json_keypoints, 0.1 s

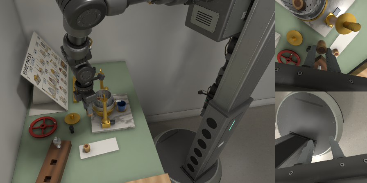R 83 -172 523, 3 24 -97, 47 -86 -19, 40. L 192 618 919, 1 0 -100, -100 0 -1, 25. Base. Camera -406 830 1572, 58 -47 -66, -59 -81 6
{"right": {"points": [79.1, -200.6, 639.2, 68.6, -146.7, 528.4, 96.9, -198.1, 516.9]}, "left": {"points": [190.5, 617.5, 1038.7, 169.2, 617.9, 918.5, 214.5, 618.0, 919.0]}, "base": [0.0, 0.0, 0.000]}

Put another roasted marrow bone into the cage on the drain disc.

{"right": {"points": [79.2, -200.7, 639.2, 68.6, -146.9, 528.4, 96.9, -198.2, 516.9]}, "left": {"points": [228.1, 588.3, 1063.5, 218.4, 587.3, 943.5, 238.2, 590.5, 943.6]}}
